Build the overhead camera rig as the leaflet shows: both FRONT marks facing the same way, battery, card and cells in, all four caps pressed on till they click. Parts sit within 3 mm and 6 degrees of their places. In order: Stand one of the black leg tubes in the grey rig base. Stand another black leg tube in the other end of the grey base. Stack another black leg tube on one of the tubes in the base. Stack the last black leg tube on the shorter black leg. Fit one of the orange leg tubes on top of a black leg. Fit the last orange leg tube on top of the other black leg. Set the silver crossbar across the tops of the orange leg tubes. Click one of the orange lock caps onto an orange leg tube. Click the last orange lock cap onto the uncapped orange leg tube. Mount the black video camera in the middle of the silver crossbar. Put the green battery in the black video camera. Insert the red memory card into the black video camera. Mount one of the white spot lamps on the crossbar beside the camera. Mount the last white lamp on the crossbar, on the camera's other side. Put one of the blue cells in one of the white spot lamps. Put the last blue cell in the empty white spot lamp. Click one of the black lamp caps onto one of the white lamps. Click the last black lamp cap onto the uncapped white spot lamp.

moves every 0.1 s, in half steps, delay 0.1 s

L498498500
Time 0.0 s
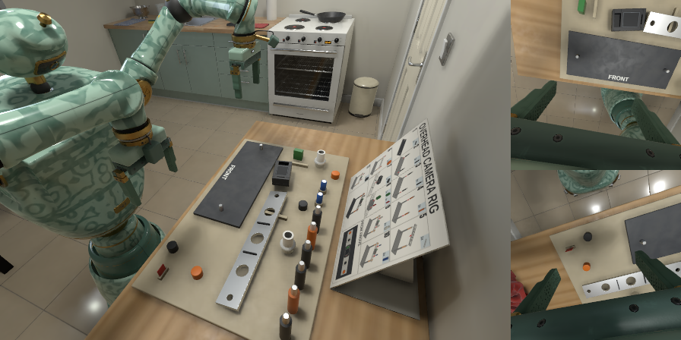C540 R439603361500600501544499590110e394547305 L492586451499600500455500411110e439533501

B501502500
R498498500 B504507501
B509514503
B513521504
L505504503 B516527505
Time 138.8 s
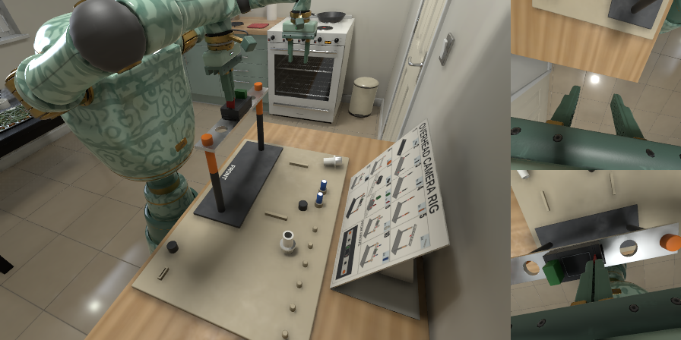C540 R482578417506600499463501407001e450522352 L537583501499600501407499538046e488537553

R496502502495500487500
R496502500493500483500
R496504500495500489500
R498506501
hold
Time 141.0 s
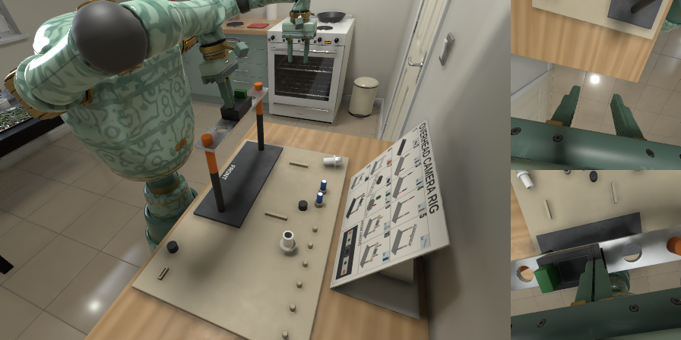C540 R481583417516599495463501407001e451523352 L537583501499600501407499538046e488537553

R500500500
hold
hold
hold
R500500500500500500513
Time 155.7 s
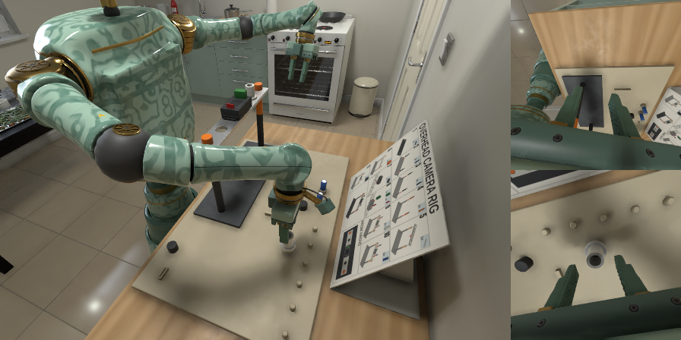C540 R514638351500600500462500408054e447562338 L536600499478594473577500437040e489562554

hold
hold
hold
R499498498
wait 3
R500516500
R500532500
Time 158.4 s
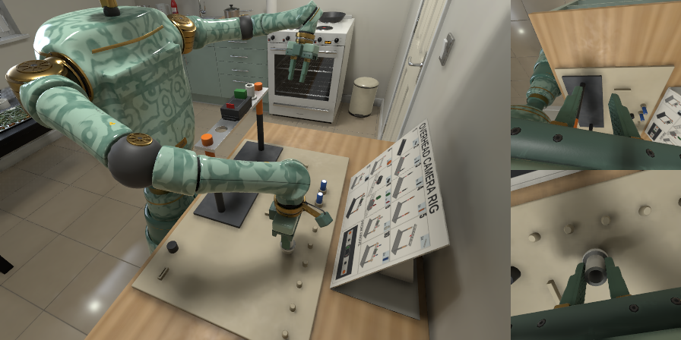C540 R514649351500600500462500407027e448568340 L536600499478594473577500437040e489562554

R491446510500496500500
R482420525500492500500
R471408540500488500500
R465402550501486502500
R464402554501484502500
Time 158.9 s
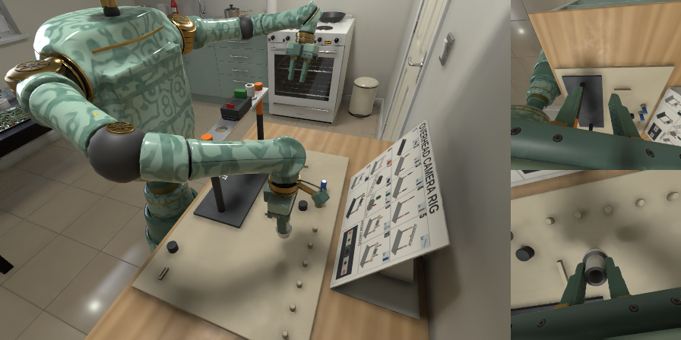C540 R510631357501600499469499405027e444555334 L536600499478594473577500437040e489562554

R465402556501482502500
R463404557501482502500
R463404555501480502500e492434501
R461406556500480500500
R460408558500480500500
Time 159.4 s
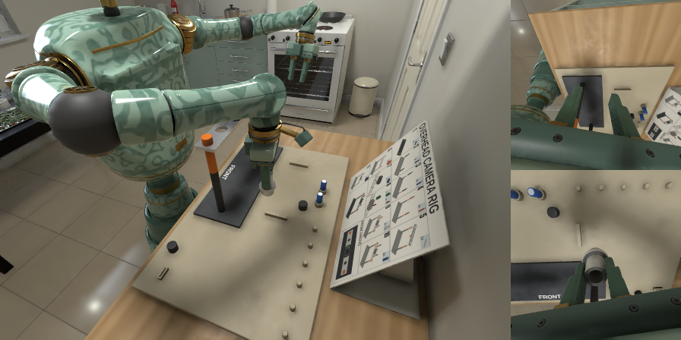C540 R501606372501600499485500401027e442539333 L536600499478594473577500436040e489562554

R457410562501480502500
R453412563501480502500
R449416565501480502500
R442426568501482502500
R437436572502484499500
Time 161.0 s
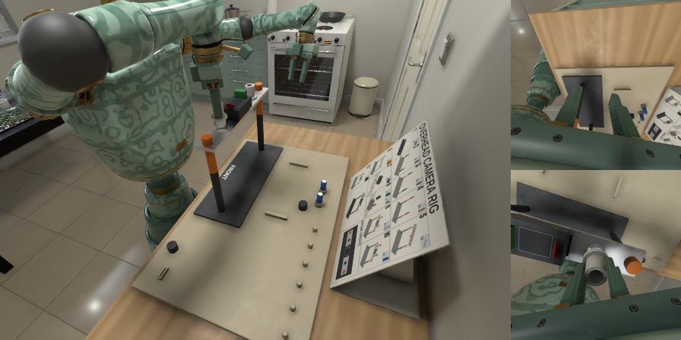C540 R474580403501600501513501401027e441524339 L536600499478594473577500437040e489562554

R498500501
R500506500498500501500
R500510500
R500510500
R499508498
R499508498
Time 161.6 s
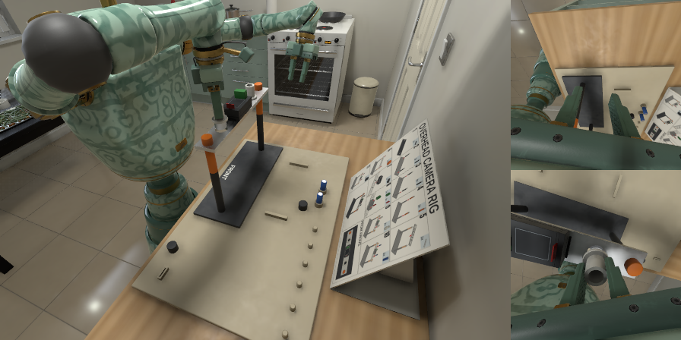C540 R475582403501600500513500401027e442525339 L536600499478594473577500437040e489562554

R498510501
R498510501
R500508500
R499508498
R498510501
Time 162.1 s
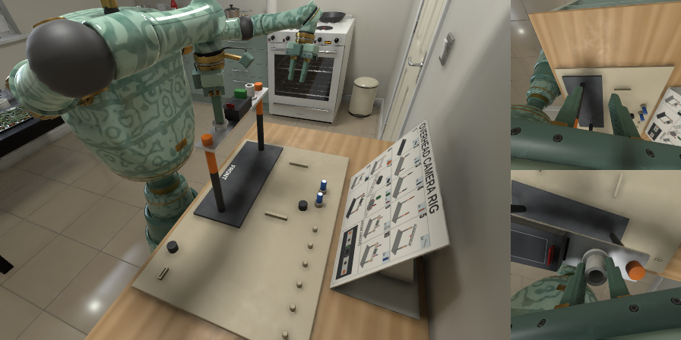C540 R475584403501600500513500401027e442526339 L536600499478594473577500437040e489562554

R498510501
R500508500
R500508500
R499510498
R497510499
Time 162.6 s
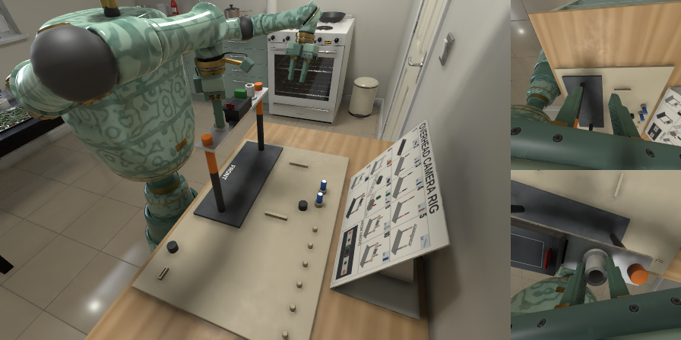C540 R475587403501600500513500401027e443528339 L536600499478594473577500437040e489562554

R498506501
R498502501
hold
hold
R500502500499500498513
hold
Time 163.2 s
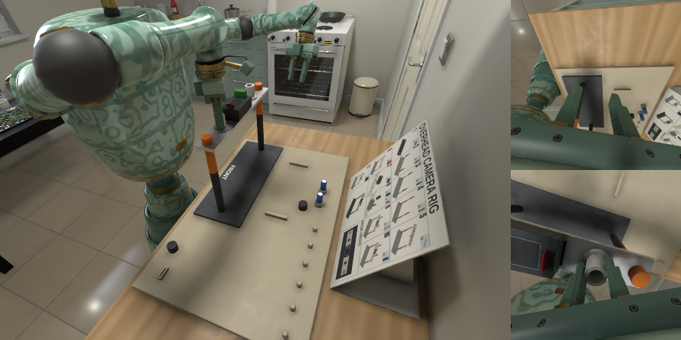C540 R475588403501600500513500401027e443528339 L536600499478594473577500437040e489562554

hold
hold
R498488501
R498468501
R502454499501500502500
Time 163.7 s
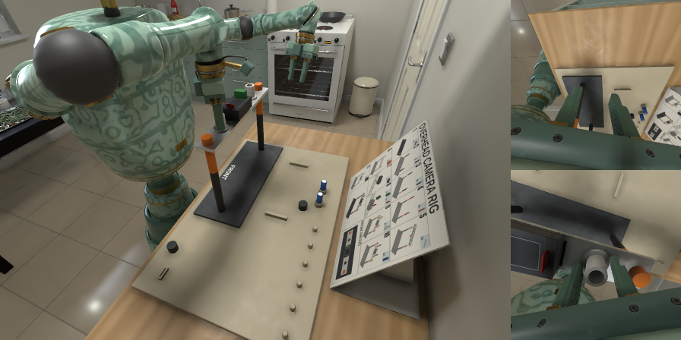C540 R475587403502600500513499401040e443527339 L536600499478594473577500437040e489562554

R511450500
R533466497
R564492492
R583522486
R591546479498498496500
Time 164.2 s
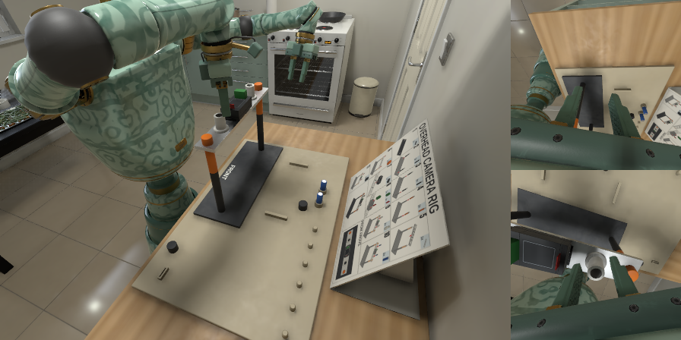C540 R484579402500600500513500401040e445524343 L536600499478594473577500437040e489562554

R587564474501496491504
R582574474503494486500
R580578475503490481500
R579580475503488477500
R578582478504488474500
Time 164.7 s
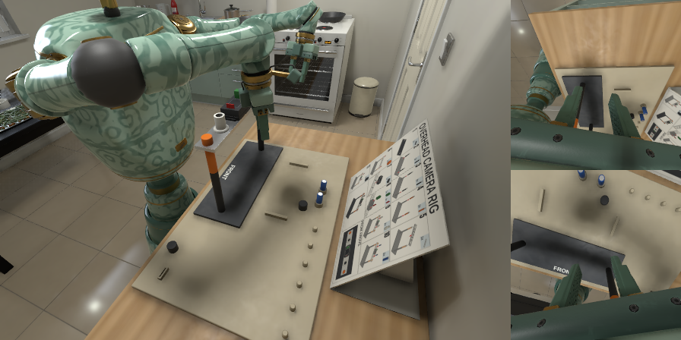C540 R504595396508600501518500402044e450534344 L536600499478594473577500437040e489562554

R578584480506488473500
R578582484506486473500
R579582486506486473500
R579580491509486475500
R577580493509488475500
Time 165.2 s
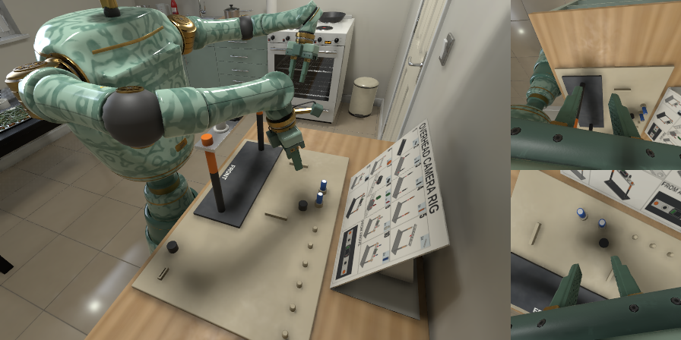C540 R527619390530595509530499405044e453555345 L536600499478594473577500437040e489562554

R573580497508488477500
R564580501505490481500
R545566503505494485500
R522546501502496490500
R507524501502498495500
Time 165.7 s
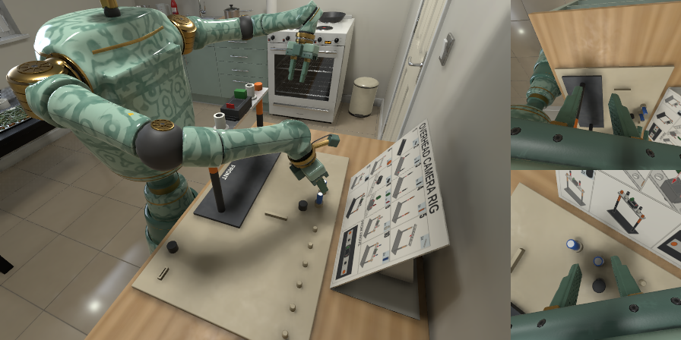C540 R542637389542589516538499407044e455569352 L536600499478594473577500437040e489562554

R501510502
hold
hold
hold
hold
R500516500
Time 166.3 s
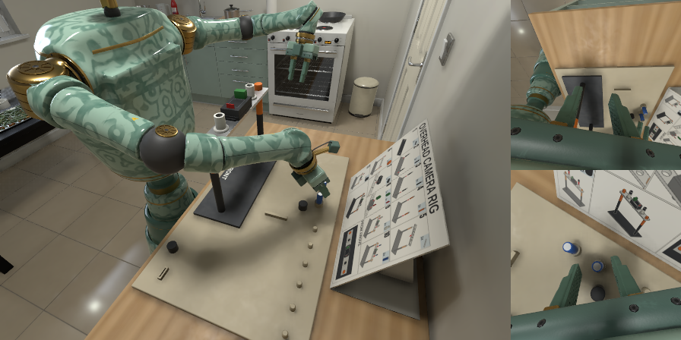C540 R543641389544588517538499408044e455572354 L536600499478594473577500437040e489562554

R501532502
R501532502502500499500
R500522500
R498512501
hold
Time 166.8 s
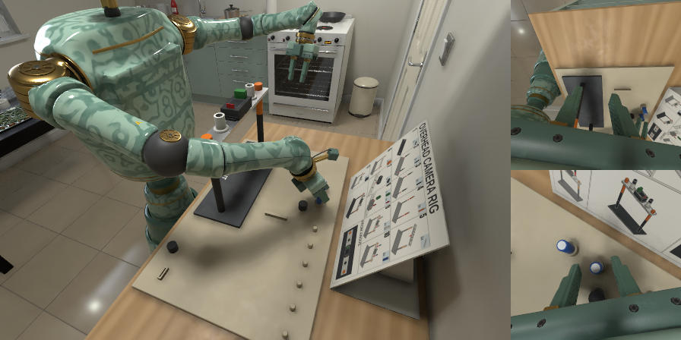C540 R544647390544588518538500408044e455576356 L536600499478594473577500437040e489562554

hold
R500498500500500500464
hold
hold
hold
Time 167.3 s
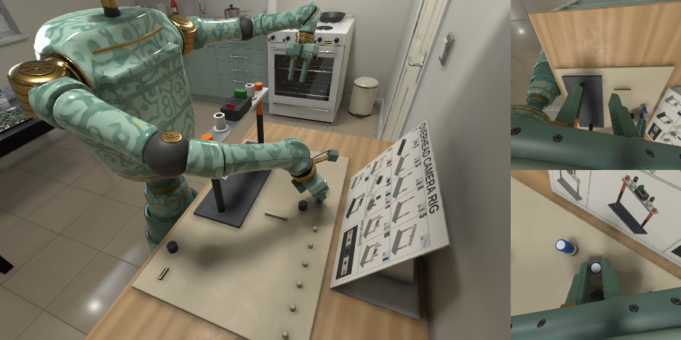C540 R544648390544588518538500408017e455576356 L536600499478594473577500437040e489562554

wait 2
R497478499
R496452500500498500500
R482426499500488500500
R465412500500478500500
R451406501500468500500
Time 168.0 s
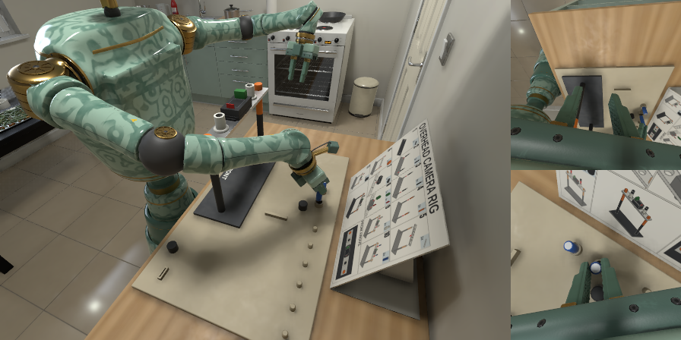C540 R542639390544588519541499409017e454571351 L536600499478594473577500437040e489562554

R441408505500464500500
R438412507501462502500
R437418509501462502500
R437422511500462500500
R439426511500462500500
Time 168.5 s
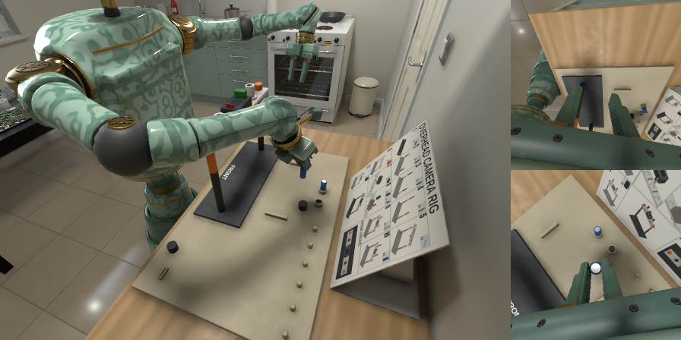C540 R526613391536587533569499428017e445556335 L536600499478594473577500437040e489562554

R439426511501460502500
R439430511501460502500
R440432512500460500500
R438430513500462500500
R436430514500462500500
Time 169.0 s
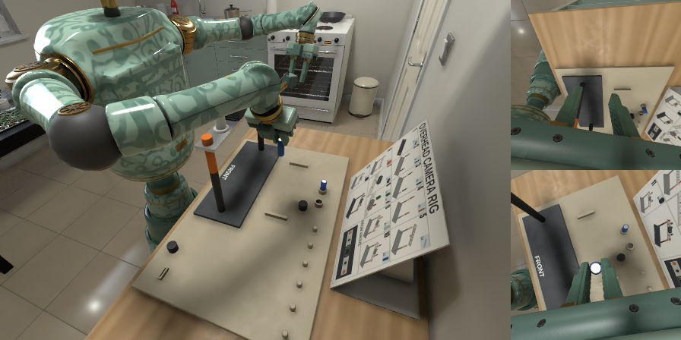C540 R511595394523587543590498456017e439546329 L536600499478594473577500437040e489562554

R434430513501462502500
R430430514501460502500
R426430516500460500500
R420430521500462500500
R415432521500464500500
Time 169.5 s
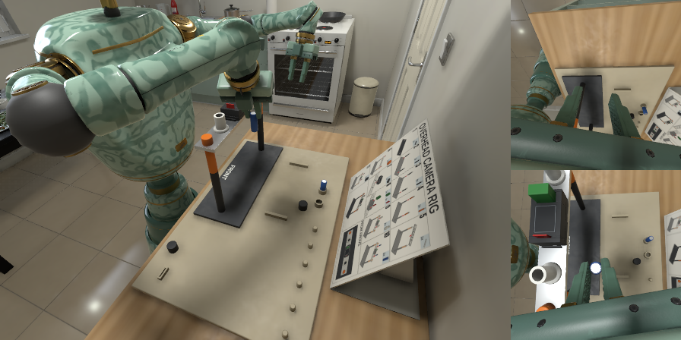C540 R493577398508588548599497489017e434537326 L536600499478594473577500437040e489562554

R415446521500468500500
R424464519501474502500
R447488514501482502500
R473504507501490502500
R489508505
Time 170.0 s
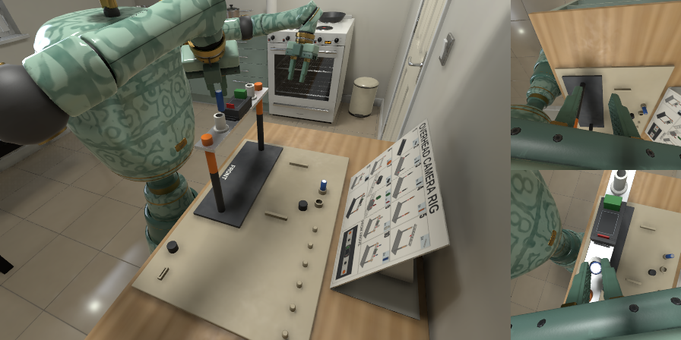C540 R476567403497588548599497511017e430534325 L536600499478594473577500437040e489562554

hold
R498500501
hold
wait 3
R498502501
R498506501499500498500
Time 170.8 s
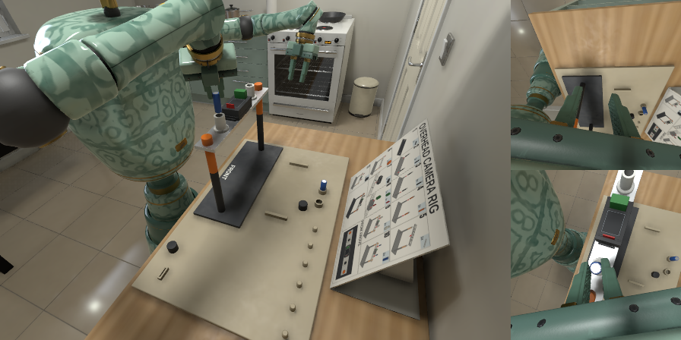C540 R475569403496587548599498512017e430535324 L536600499478594473577500437040e489562554

R500510500
R500510500499500498500
R500510500499500498500
R500510500
R497510499
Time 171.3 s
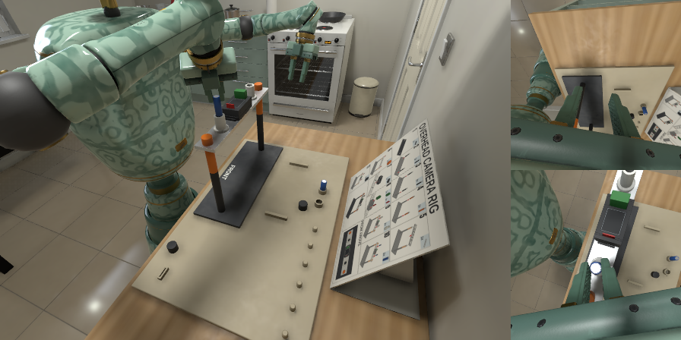C540 R475571403497588548599497512017e430536324 L536600499478594473577500437040e489562554

R497510499
R498510501
R498510501
R500510500e497496499
R500510500e497496499
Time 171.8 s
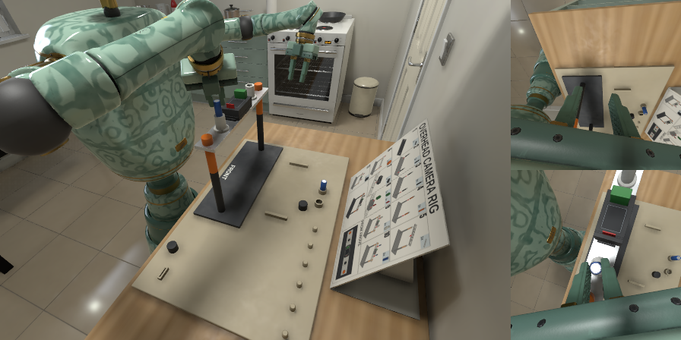C540 R474574403497588548599497512017e430537324 L536600499478594473577500437040e489562554

R498510501e499504498
R498512501
R500510500
R500510500
R498510501
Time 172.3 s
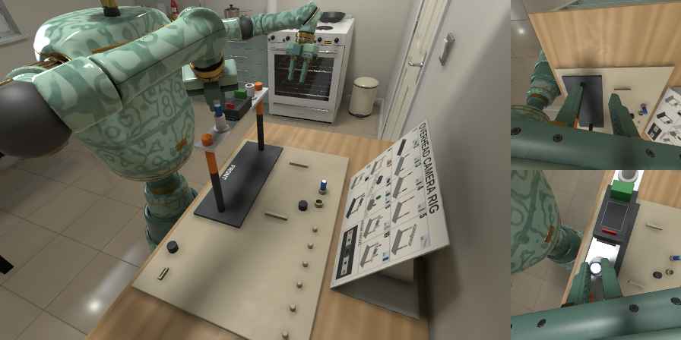C540 R475577403497588548599497512017e430538323 L536600499478594473577500437040e489562554

R497510499
R499510498
R500512500
hold
R498504501
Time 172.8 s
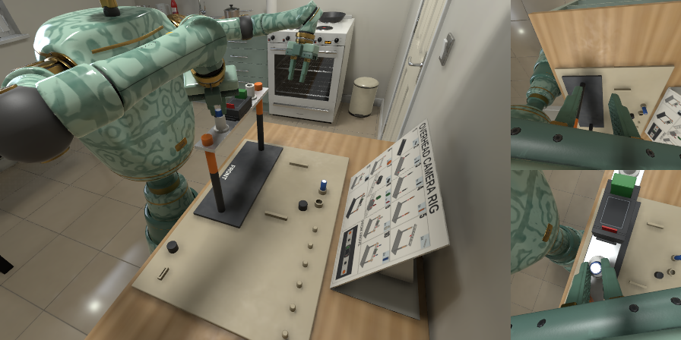C540 R475580403497588548599497513017e430540323 L536600499478594473577500437040e489562554

R500500500
hold
hold
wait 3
R498500501500500500513
hold
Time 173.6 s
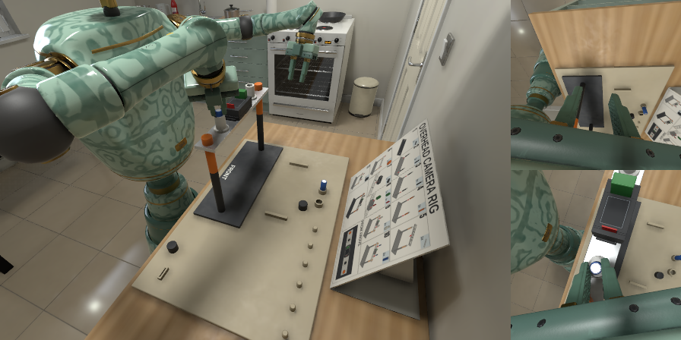C540 R475580403497588548599497512017e430539323 L536600499478594473577500437040e489562554

hold
hold
R500488500 L503490497500498500504
R500472500 L509476490500496500500
R498466486499502498500 L521478474500492500500
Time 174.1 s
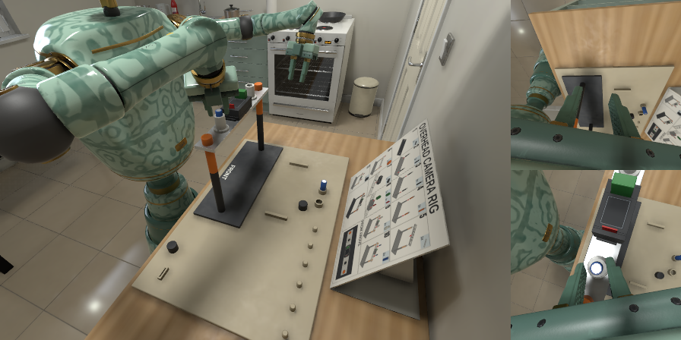C540 R475579403497588548599497512030e430539323 L536599499478594473578500437040e489562553

R494474461497508499500 L540496455500488500500
R492484434494516501500 L551522437500482500500
R490492409492524501500 L554544427500478500500
R487494397489528500500 L549558427502476499500
R483496394487532501500 L543564427501474497500
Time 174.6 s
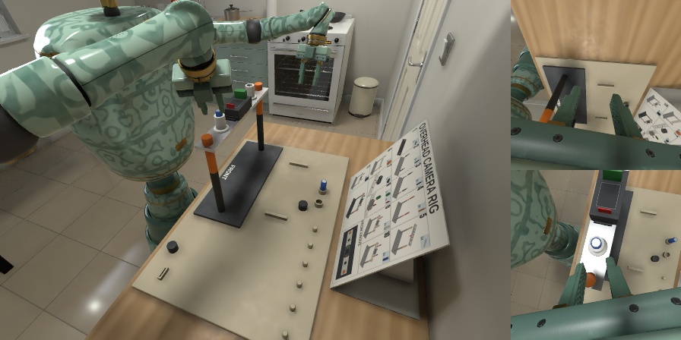C540 R473574388503590544600497499030e416536316 L548603484482594471586501449044e500566539

R484498396488534503500 L536568426501472497500
R485498398488534503500 L530570422499472498500
R486498400486534504500 L524568418499470498500
R485498402487534505500 L518564414501470497500
R483498403487534505500 L510558411501470497500
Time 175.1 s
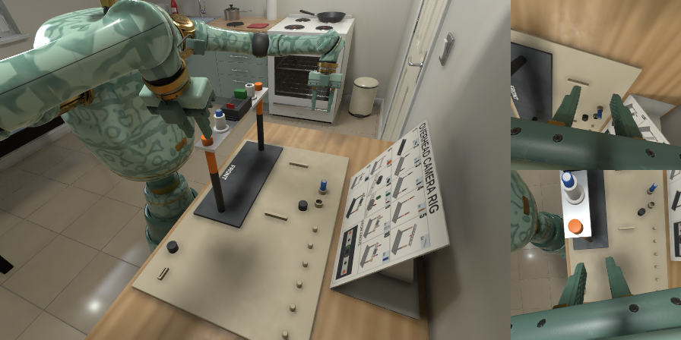C540 R469573361513594531595497469030e398537311 L556621464490594468596501472044e505575524

R483498403488534507500 L504554407499470498500e505536439
R482494401488536507500 L498546403499472498500
R481492399488536507500 L493540401499472498500
R483492409490530507500 L488530411499476498500
R487492429492522506500 L488518431499482498500
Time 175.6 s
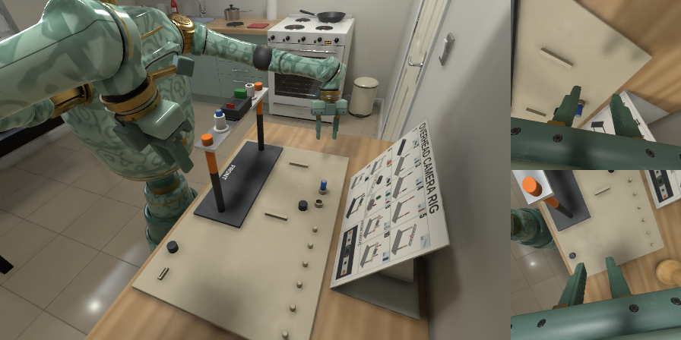C540 R464572337515597519583499444030e389538310 L556632441497594467600501495044e506581510

R490494446493516505500 L489510444499490498500e508490468
R491492454495514504500 L490508450500492500500e520448476
R492492451495514504500 L490508450500490500500e528416473
R491492443495516504500 L487508438500488500500e523406451
R489490439495516504500 L481508425500488500500e514416425
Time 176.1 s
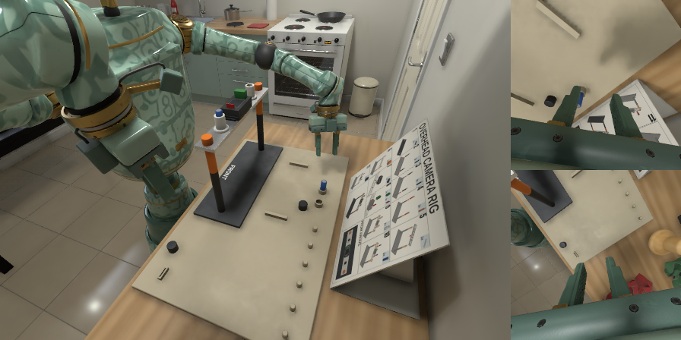C540 R461570322513598513572499431030e386538310 L554636425502595468600501507044e510573500

R490496450497512503500 L482508421e501444415
R494506470496508502500 L481512424e491480417
R498508490 L485514443500498500500
R499504498 L491514469
L495512489
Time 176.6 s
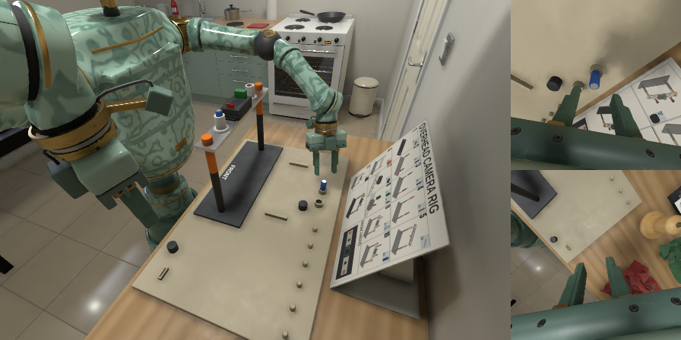C540 R460571311512599509565499424030e385538310 L549640406504595468599501513044e509563479

hold
hold
hold
L499516503
L499534503
